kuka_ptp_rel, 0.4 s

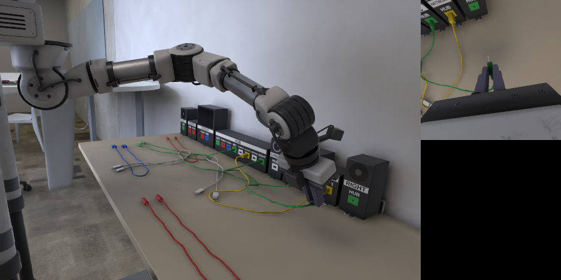R joints 15 104 110 81 -76 -76 -99, 714 -471 110, 51 1 -86, -1 -100 -1, 10. Torso joints 623. Base. Camera 212 -796 380, 53 81 -25, 84 -54 4

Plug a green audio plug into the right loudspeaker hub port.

PTP_REL {A1 3.54, A2 -1.37, A3 -0.08, A4 -5.94, A5 -0.41, A6 -0.45, A7 2.09}
GRIP(0.0)
